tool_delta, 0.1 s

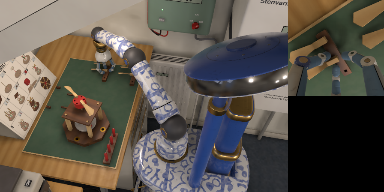R -215 1218 1213, 6 100 -1, 33 -3 -94, 29, tips 0 -22 147, 19 11 147, -20 12 147. Base. Camera 2062, 0 77 64, 100 0 0

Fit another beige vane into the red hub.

R500500500500500500488t500506500i495498500m505497500 B500500500
